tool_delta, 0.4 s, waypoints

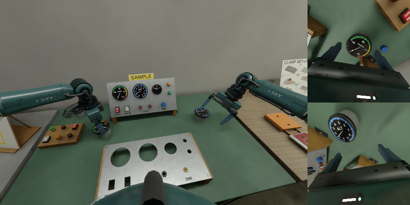R 300 423 406, -43 90 -7, 76 32 -57, 110. L -272 442 363, 0 100 0, -59 0 80, 99. Base. Head 0 40. Camera 528, 0 64 77, 100 0 0

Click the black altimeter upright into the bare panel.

R519465506479514491500 L500500499 B500500500
